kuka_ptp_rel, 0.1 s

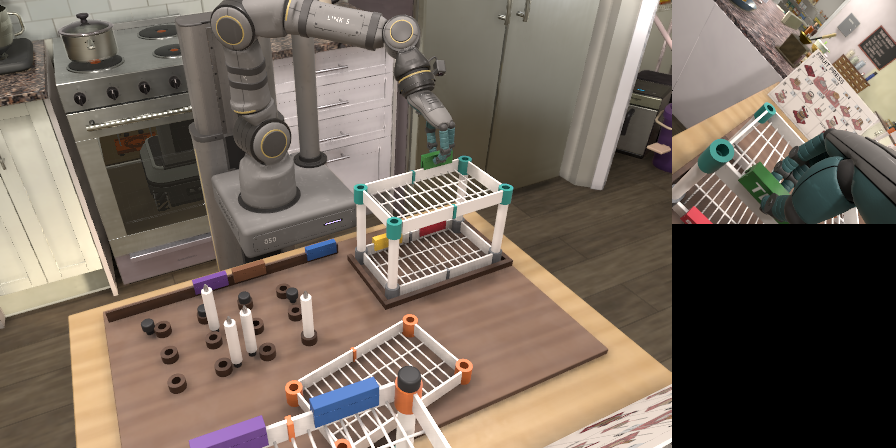R joints 80 12 127 106 -45 58 63, 415 219 195, 5 0 -100, 100 -1 5, 7, tips 13 28 105, 20 48 105, 5 48 105. Torso joints 472. Base. Camera 1136 -308 663, -75 33 -57, 43 90 -3

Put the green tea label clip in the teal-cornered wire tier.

PTP_REL {A1 0.04, A2 0.02, A3 -0.15, A4 0.51, A5 -0.21, A6 -0.48, A7 0.26}
GRIP(0.0)
